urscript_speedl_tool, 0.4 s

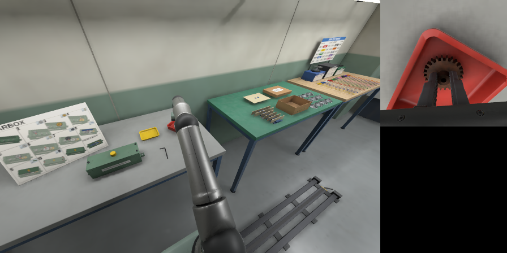R -79 621 798, -1 99 16, -100 0 -7, 18. Base. Camera 651, 0 62 78, 100 0 0

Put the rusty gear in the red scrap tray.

speedl(in_tool([0.000, 0.000, 0.002, 0.00, 0.00, 0.00]), a=5)
rq_move(180)
set_base([0.000, 0.000, 0.000])
